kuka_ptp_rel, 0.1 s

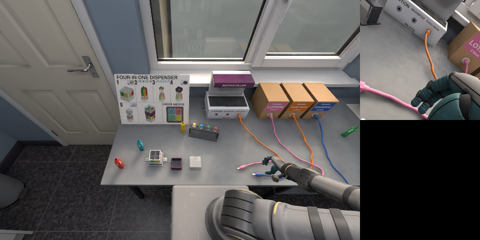R joints 112 45 44 129 -139 -13 72, 280 -254 60, 2 15 -99, 99 -14 0, 30, tips 13 18 105, 20 60 105, 5 61 105. Torso joints 587. Base. Head 0 52. Camera 14 158 772, 62 0 -79, 0 -100 0

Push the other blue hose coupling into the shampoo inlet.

PTP_REL {A1 -0.14, A2 -0.32, A3 -0.47, A4 0.11, A5 0.98, A6 -0.35, A7 -1.03}
